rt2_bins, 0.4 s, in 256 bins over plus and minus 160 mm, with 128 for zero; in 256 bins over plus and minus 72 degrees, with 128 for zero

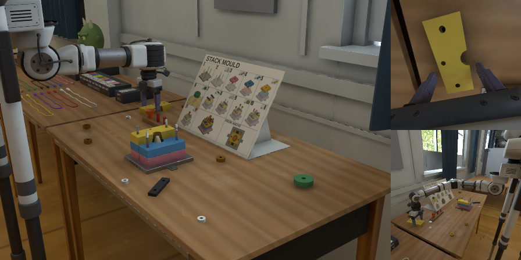R 769 305 29, 1 0 -100, 17 -98 0, 77. Base. Camera -130 -1303 564, 54 77 -33, 81 -58 -2

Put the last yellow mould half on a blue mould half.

0 128 128 128 128 128 128 152 128 128 128
